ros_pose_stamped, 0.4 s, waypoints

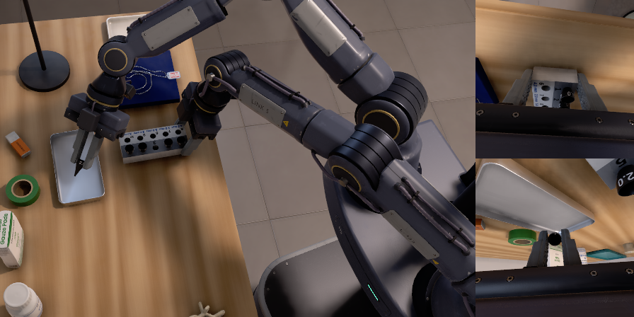R 611 -391 892, 52 43 -74, -64 77 0, 17. L 396 -392 860, 34 -5 -94, 15 99 0, 60. Camera 665 220 1941, -28 -42 -86, -91 39 11
right_pose: {position: {x: 0.6114, y: -0.3910, z: 0.8917}, orientation: {x: -0.318, y: 0.877, z: 0.120, w: 0.340}}
right_gripper: {position: 0.0174}
left_pose: {position: {x: 0.3959, y: -0.3916, z: 0.8605}, orientation: {x: 0.076, y: 0.982, z: -0.014, w: 0.173}}
left_gripper: {position: 0.0597}

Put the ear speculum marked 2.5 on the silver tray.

right_pose: {position: {x: 0.6119, y: -0.3905, z: 0.8875}, orientation: {x: -0.318, y: 0.877, z: 0.120, w: 0.339}}
right_gripper: {position: 0.0131}
left_pose: {position: {x: 0.3956, y: -0.3917, z: 0.8607}, orientation: {x: 0.076, y: 0.982, z: -0.014, w: 0.174}}
left_gripper: {position: 0.0536}
